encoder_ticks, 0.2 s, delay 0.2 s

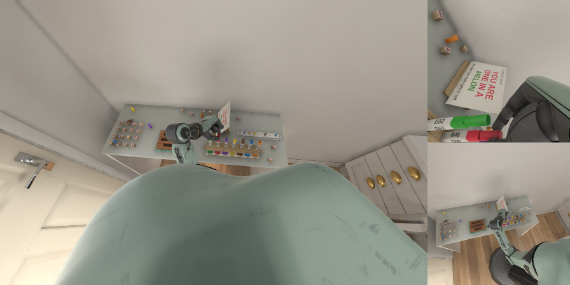R joints 14 1 136 -50 -104 -3, 384 -256 155, -38 -43 -82, 65 -75 10, 4, tips 19 39 148, 22 71 150, 8 54 76, -14 51 67. Torso joints 664. Base. Head -33 62. Camera 84 -35 775, 39 -25 -88, -54 -84 0
2209,2054,3591,1474,870,2015,4,19,39,148,22,71,150,8,54,76,-14,51,67,664,0,0,2048,1673,2754

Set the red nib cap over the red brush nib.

2206,2070,3609,1467,848,1989,9,19,36,148,21,74,150,8,54,76,-13,51,68,664,0,0,2048,1673,2754
